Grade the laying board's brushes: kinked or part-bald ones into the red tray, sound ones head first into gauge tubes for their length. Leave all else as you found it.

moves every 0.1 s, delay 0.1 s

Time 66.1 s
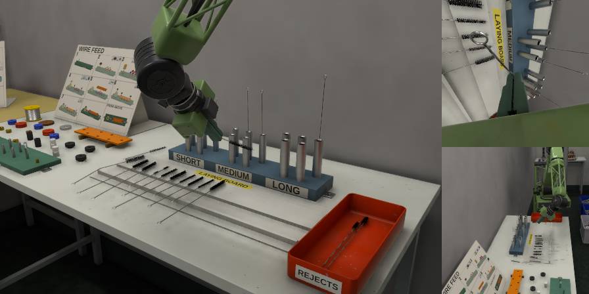C519 R499572474544574550531434569000e540441403

R504477535521532525500
R506479536521532525500
R506480536521532525500
R508483537521532525500
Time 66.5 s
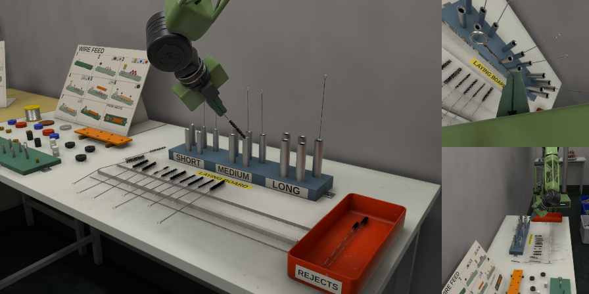C519 R501562489542574553578441519000e547438409

R510486537521532525500
R512490535519530524500
R512495532518527521500
R511498525515522517500
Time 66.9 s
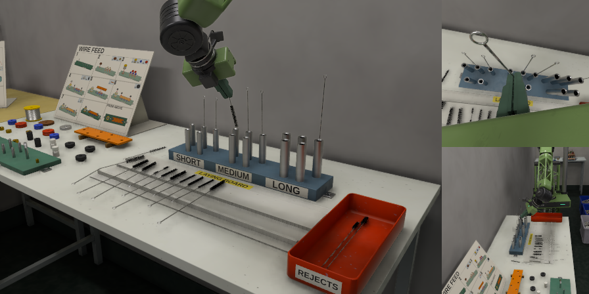C519 R506555505542572555590476463000e552438415

R508501516510515512500
R506501509505508506500
R502501503502503502500
R500501500
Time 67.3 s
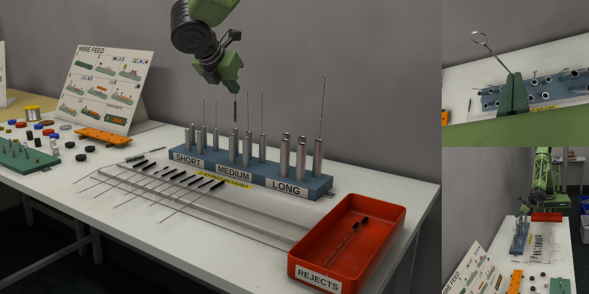C519 R510555513542571557580500440000e554439420

hold
hold
R500503500
R500507500
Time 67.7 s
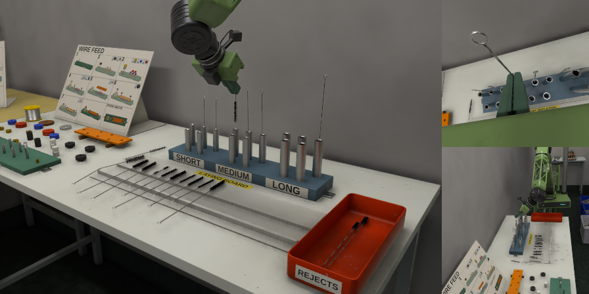C519 R510555513542571557580500440000e553439420

R500512500
R500517499
R500523500
R500528500
